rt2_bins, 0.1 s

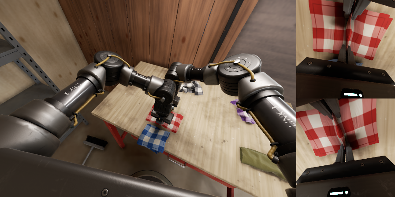R 547 -28 838, -15 4 -99, 30 95 0, 5. L 458 -7 838, 15 -4 -99, -32 -95 -1, 4. Base. Camera 125 14 1446, 63 12 -77, 18 -98 0

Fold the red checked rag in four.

0 128 128 129 128 128 128 240 128 128 129 128 128 128 255 128 128 128
